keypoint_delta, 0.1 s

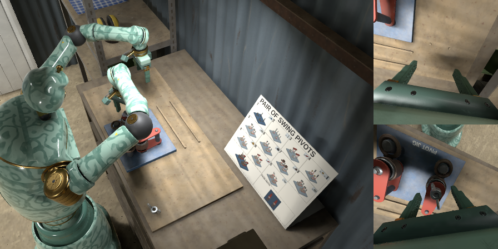R -268 1099 1031, 0 100 0, -89 0 46, 74. L -212 1076 1254, 0 100 0, -47 0 88, 90. Base. Camera 1233, -1 75 66, 100 1 0

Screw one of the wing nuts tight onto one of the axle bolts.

R500499500464501519534501482 L500500500500500500500500500 B500500500
